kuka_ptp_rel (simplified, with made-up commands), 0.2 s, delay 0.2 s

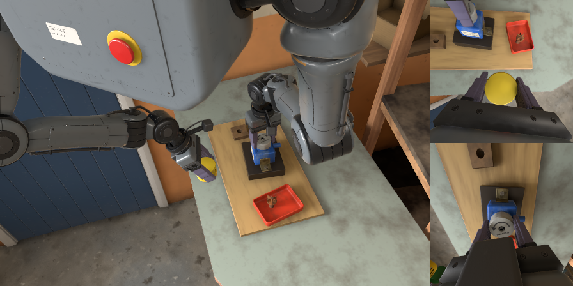R joints 8 7 -39 68 -29 -68 19, 356 -58 121, 0 0 -100, 72 -70 0, 50. L joints -39 5 -22 102 -12 -41 147, 167 30 164, 23 -41 -88, -87 -49 0, 58. Torso joints 771. Base. Camera -368 -335 998, 56 35 -75, 44 -89 -9

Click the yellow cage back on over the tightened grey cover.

R: PTP_REL {A1 -0.48, A2 -0.29, A3 0.64, A4 0.19, A5 1.01, A6 -0.34, A7 1.19}
R: GRIP(39.1)
L: GRIP(46.9)
